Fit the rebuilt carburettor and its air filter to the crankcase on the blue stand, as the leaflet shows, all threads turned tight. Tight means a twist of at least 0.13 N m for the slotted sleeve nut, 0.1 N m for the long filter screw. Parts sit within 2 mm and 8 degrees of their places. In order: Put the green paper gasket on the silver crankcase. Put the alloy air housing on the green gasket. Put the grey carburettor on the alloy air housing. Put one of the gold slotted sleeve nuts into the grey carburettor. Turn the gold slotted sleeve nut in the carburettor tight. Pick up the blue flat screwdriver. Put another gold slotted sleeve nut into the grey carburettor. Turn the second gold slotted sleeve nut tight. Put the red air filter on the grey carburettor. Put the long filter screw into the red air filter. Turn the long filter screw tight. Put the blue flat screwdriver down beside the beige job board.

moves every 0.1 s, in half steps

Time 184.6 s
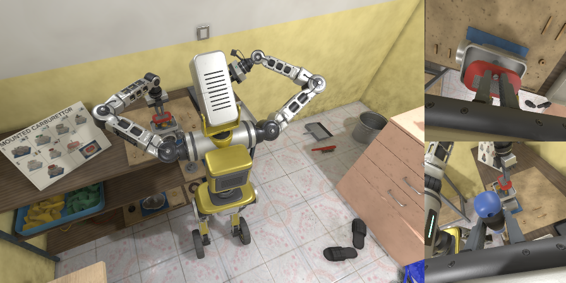C550 R507662480419556483480501598032e616655465 L428709481500600500589500547015e389655420

hold
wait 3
L500502500
hold
hold
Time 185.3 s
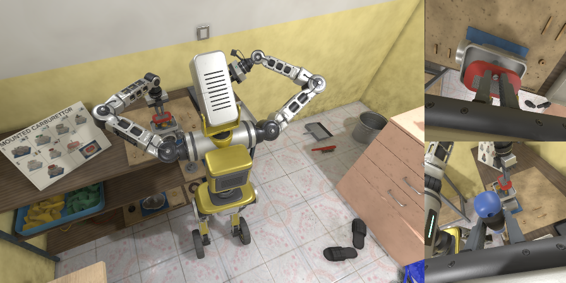C550 R507662480419556483480501598032e616655465 L428710481500600500588500547015e389655420

hold
L500500500500550500484e500500500
L500500500500600500500
L500500500500618500500
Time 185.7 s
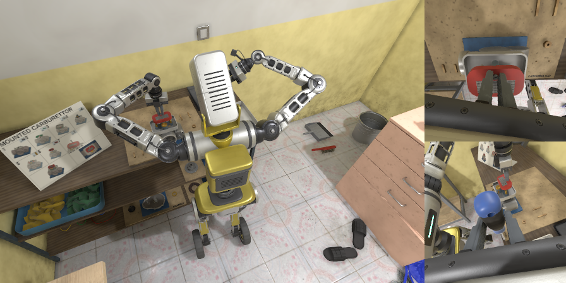C550 R507662480419556483480501598032e616655465 L428710481500600500600500501010e389656420

L500500500500618500500e497510503
L500500500500618500500
L500500500500618500500
L500500500500620500500e497512503
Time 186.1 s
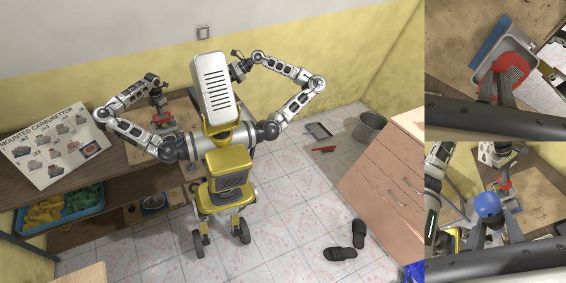C550 R507662480419556483480501598032e616655465 L428710481500600500572500431010e388659421

L500500500500620500500
L500500500500618500500
L500500500500618500500e497506500
L500500500500618500500
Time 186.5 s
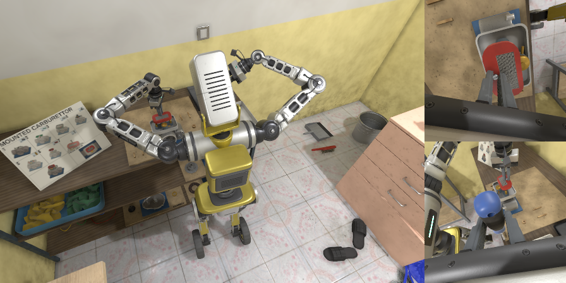C550 R507662480419556483480501598032e616655465 L428710481500600500491500400010e387661422

L500500500500618500500
L500500500502620499500e498508501
L500500500502620499500
L500500500500618500500
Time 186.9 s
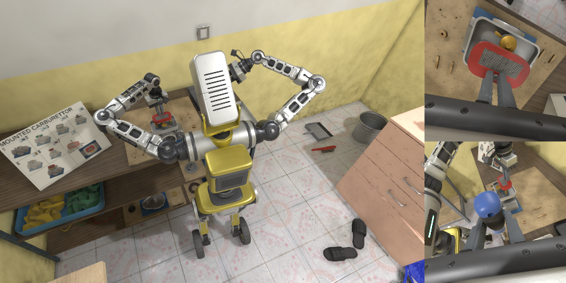C550 R507662480419556483480501598032e616655465 L428710481500600500411500455010e387663422

L500500500500618500500
L502500499500618500500e498506501
L502500499500610500500
L502500499500570500500
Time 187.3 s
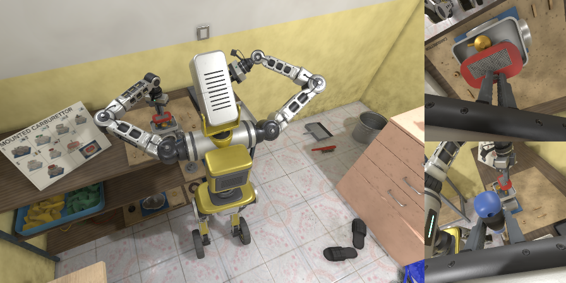C550 R507662480419556483480501598032e616654465 L428710481500600500406500534010e387665423

L500498500500526500500
hold
hold
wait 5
L502496499500450500510
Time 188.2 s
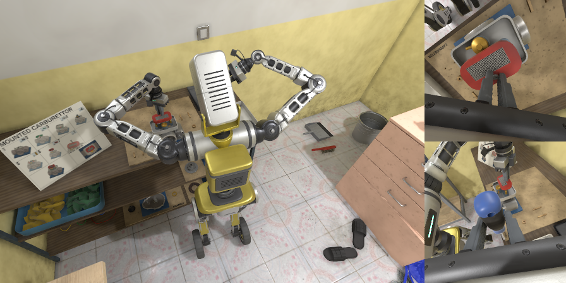C550 R507662480419556483480501598032e616654465 L428710481500600500406500534014e387666423

L502498499500400500506e502488496
L500500500500384500500
L500500500500382500500
L499500498500380500500e502488496
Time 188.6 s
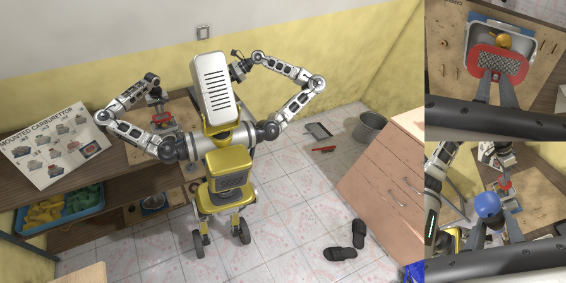C550 R507662480419556483480501598032e616655465 L428709481500600500408500460016e387664423

L499502498500382500500
L500500500500382500500
L500500500499382498500e503488497
L500500500500380500500
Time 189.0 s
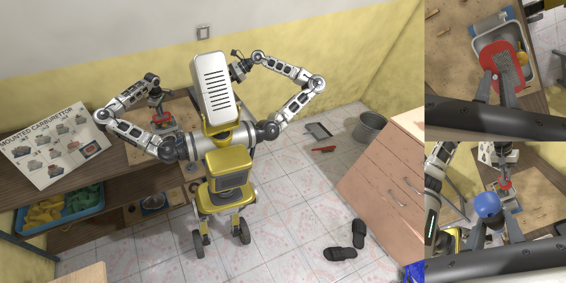C550 R507662480419556483480501598032e616655465 L428709481500600500473500404016e387662422

L500500500500380500500
L500500500500382500500e503488497
L500500500500382500500
L500500500500382500500
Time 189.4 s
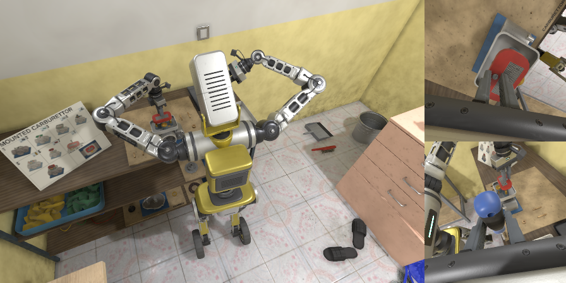C550 R507662480419556483480501598032e616655465 L428709481500600500567500426016e388659421

L500500500499382498500e503488497
L500500500499380498500
L500500500500380500500e505484496
L500500500500382500500
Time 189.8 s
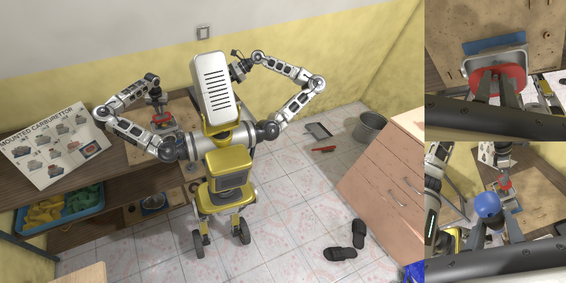C550 R507662480419556483480501598032e616654465 L428709481500600500600500506016e389657420

L500498500500382500500
L500500500500382500500e506484498
L500500500500390500500
L500500500500430500500
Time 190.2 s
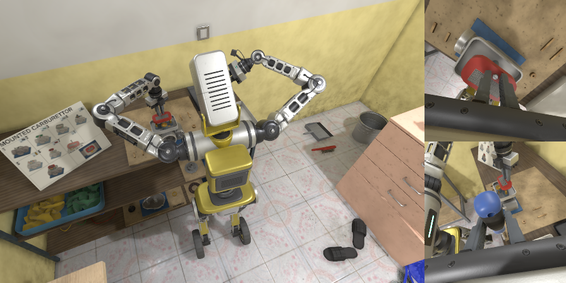C550 R507662480419556483480501598032e616654465 L428709481500600500563500577016e390654420

hold
L500500500500496500500
hold
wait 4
L500502500
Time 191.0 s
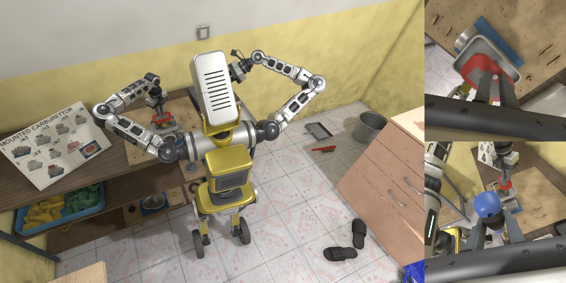C550 R507662480419556483480501598032e616654465 L428709481500600500560500580016e390653420

hold
hold
hold
L500500500500550500484
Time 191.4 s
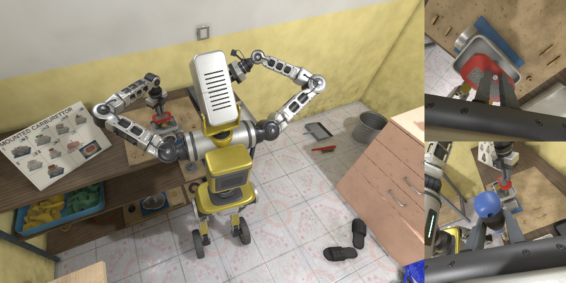C550 R507662480419556483480501598032e616654465 L428710481500600500560500580016e390653420

L500500500500600500500e497510503
L500500500500616500500
L500500500500618500500e496512501
L500500500500620500500
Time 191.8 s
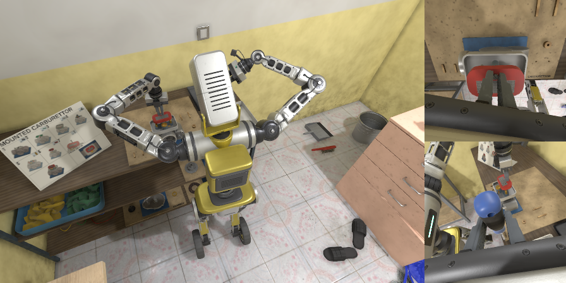C550 R507662480419556483480501598032e616655465 L428710481500600500600500501009e389656420

L500500500500618500500e496512501
L500500500500618500500
L500500500500620500500e497510503
L500500500500620500500
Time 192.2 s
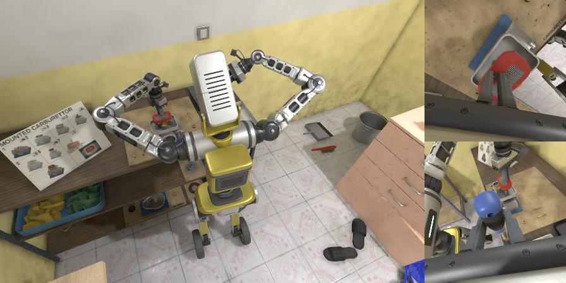C550 R507662480419556483480501598032e616655465 L428710481500600500563500423009e388659421

L500500500500618500500
L500500500500618500500e498506501
L500500500500618500500
L500500500500618500500
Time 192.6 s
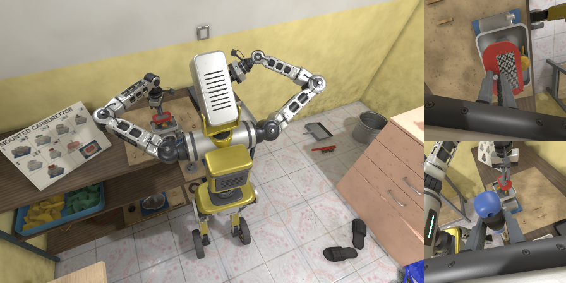C550 R507662480419556483480501598032e616655465 L428710481500600500480500402009e387661422

L500500500500620500500
L500500500500620500500e498506501
L500500500500618500500
L500500500500618500500
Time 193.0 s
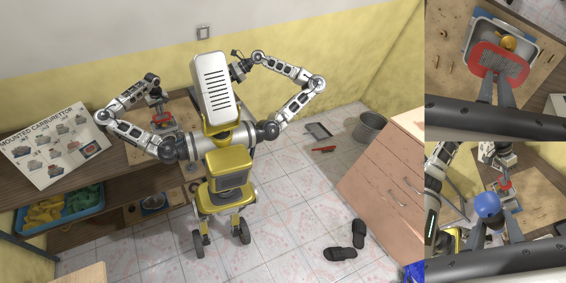C550 R507662480419556483480501598032e616655465 L428710481500600500411500454009e387663422

L500500500499618498500e498508501
L500500500500618500500
L500500500502612499500
L500498500502570499500
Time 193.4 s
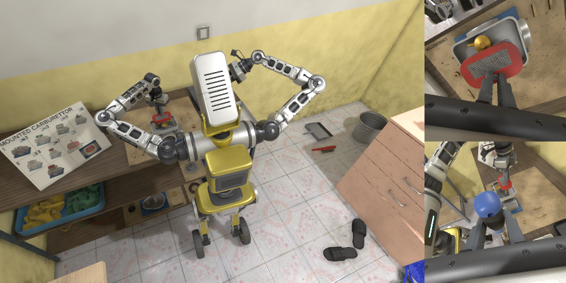C550 R507662480419556483480501598032e616655465 L428710481500600500406500535009e387666423

L500498500500524500500
hold
hold
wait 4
L500496500500452500510e500492497
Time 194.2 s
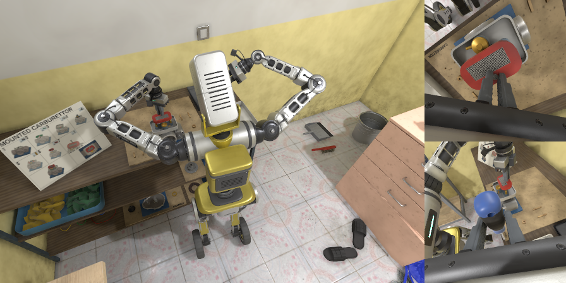C550 R507662480419556483480501598032e616655465 L428710481500600500406500534010e387666423

L500496500500402500506
L500498500500382500500e502486496
L499502498498380501500
L500500500500382500500
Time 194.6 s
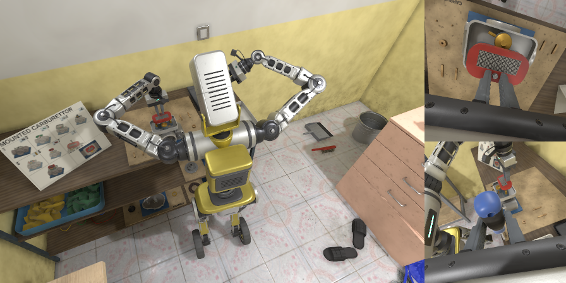C550 R507662480419556483480501598032e616654465 L428709481500600500413500450015e387664422

L500500500500382500500e502490496
L500500500500382500500
L500500500500380500500e502486496
L500500500499380498500
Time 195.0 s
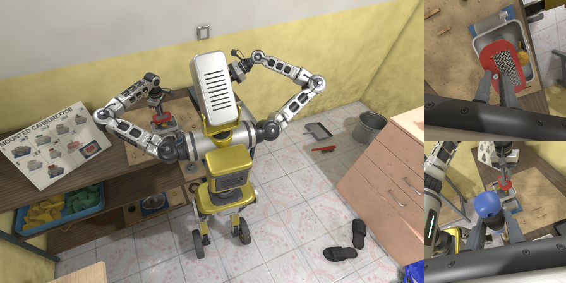C550 R507662480419556483480501598032e616654465 L428709481500600500485500401015e387661422

L500500500499382498500
L500502500500382500500e503490497
L500500500498382501500
L502498499498382501500e505484496
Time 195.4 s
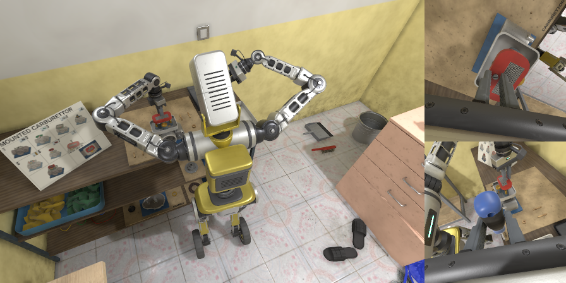C550 R507662480419556483480501598032e616655465 L428709481500600500567500426015e388659421

L500500500500380500500
L500500500500380500500
L500500500500382500500e503484495
L500500500500382500500
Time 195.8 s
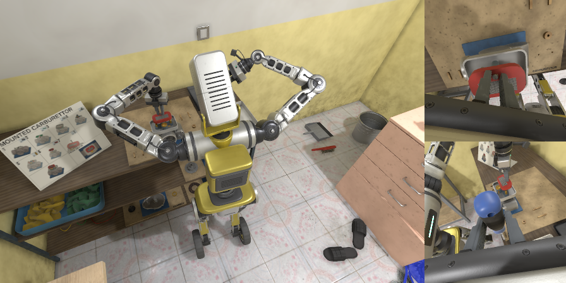C550 R507662480419556483480501598032e616655465 L428709481500600500600500506015e389656421

L500500500500390500500
L500500500499430498500
hold
L499500498500496500500
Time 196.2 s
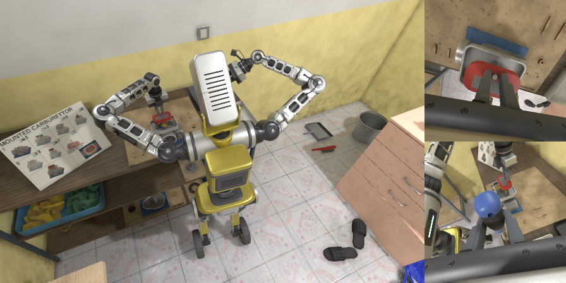C550 R507662480419556483480501598032e616655465 L428709481501600500588500547015e389655420

hold
L500500500
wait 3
L500502500
hold
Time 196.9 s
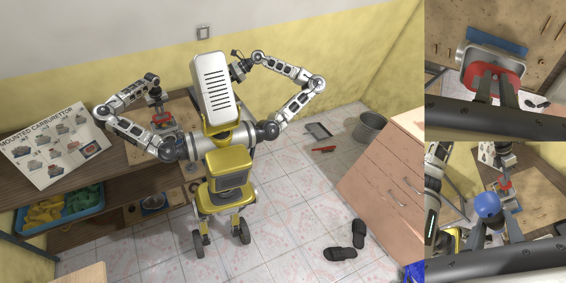C550 R507662480419556483480501598032e616655465 L428710481500600500588500547015e389655420

hold
hold
L500500500500550500484e500500500
L500500500500600500500
L502500499500618500500
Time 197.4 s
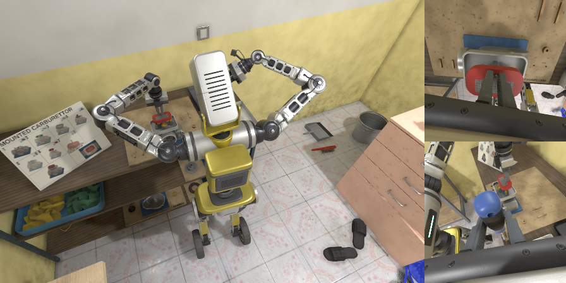C550 R507662480419556483480501598032e616655465 L428710481500600500599500512009e389656421

L502500499500618500500e497510503
L502500499500618500500
L502500499500618500500
L500500500500620500500e497510503
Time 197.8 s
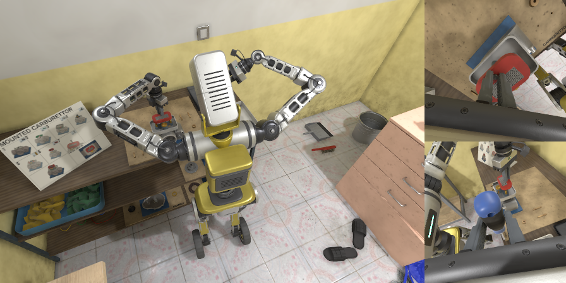C550 R507662480419556483480501598032e616655465 L428710481500600500572500431009e388659421

L502498499500620500500
L500498500500618500500
L500498500500618500500e498508501
L500498500500618500500
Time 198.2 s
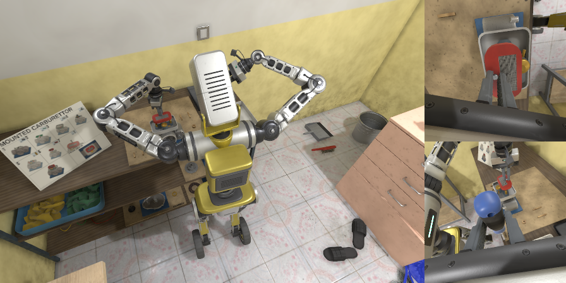C550 R507662480419556483480501598032e616655465 L428710481500600500491500400009e388661422

L500498500500618500500
L500498500500620500500e497508500
L500498500500620500500
L500498500502618499500
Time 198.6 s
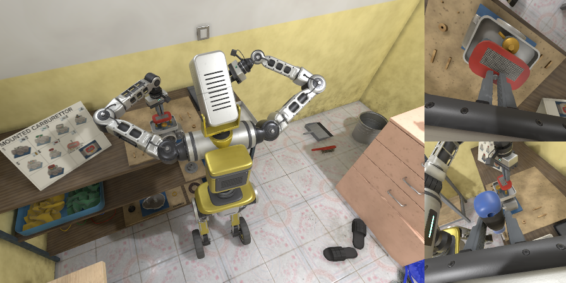C550 R507662480419556483480501598032e616655465 L428710481499600500423499436009e387664423

L500498500502618499500e497508500
L500498500501620502500
L500498500501612502500
L500498500500570500500e499502498
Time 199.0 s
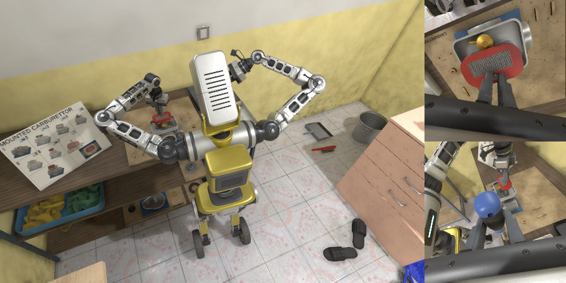C550 R507662480419556483480501598032e616654465 L428710481499600501404499528010e386666423

hold
L500500500500504500500
hold
R497498500 L500500500500500500510
R482496500 L500500500500500500506
